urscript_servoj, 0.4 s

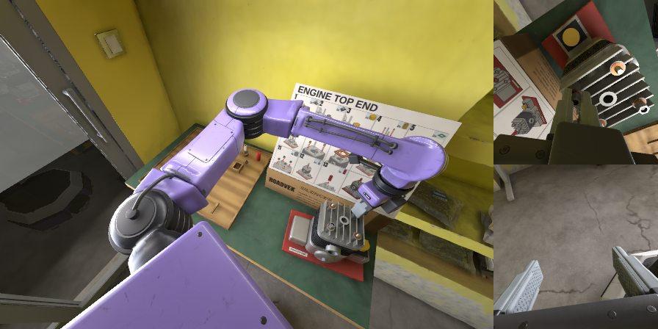R joints 16 27 53 51 -59 -52 36, -101 -287 486, -82 0 -57, 0 100 0, 94. L joints 100 21 86 93 -46 -108 -4, 480 13 1032, 0 0 -100, -94 35 0, 12. Torso joints 777. Base. Head 48 50. Camera 103 57 1489, 43 47 -77, 74 -68 0
servoj([0.2855, 0.4637, 0.9174, 0.8937, -1.0251, -0.9036, 0.6368]) # right
rq_move(0) # right
servoj([1.7492, 0.3622, 1.5007, 1.6235, -0.8042, -1.8897, -0.0725]) # left
rq_move(223) # left
set_torso([0.777])
set_base([0.000, 0.000, 0.0000])
set_head([0.8293, 0.8719])

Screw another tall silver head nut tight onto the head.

servoj([0.2851, 0.4635, 0.9175, 0.8928, -1.0252, -0.9034, 0.6366]) # right
servoj([1.5652, 0.3589, 1.7074, 1.6243, -0.8517, -2.1044, -1.0478]) # left
rq_move(255) # left
set_base([0.000, 0.000, -0.0002])
